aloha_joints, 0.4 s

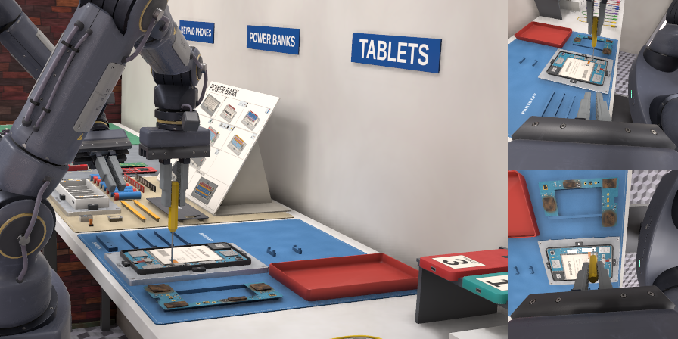R joints -14 26 30 105 -29 69 -35, 361 -21 987, 0 1 -100, -100 -5 0, 15. L joints 8 2 -20 128 36 63 50, 315 187 973, 15 -77 -63, -98 -18 -1, 9. Torso joints 471. Base. Camera -86 -1355 1301, 40 90 -18, 92 -40 4
[0.142, 0.029, -0.343, 2.236, 0.630, 1.094, 0.875, 0.08, -0.248, 0.459, 0.527, 1.830, -0.507, 1.211, -0.607, 0.14, 0.471, 0.000, 0.000, 0.000]

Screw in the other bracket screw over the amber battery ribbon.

[0.142, 0.029, -0.343, 2.236, 0.630, 1.094, 0.875, 0.09, -0.174, 0.478, 0.627, 1.834, -0.548, 1.227, -1.096, 0.00, 0.471, 0.000, 0.000, 0.000]
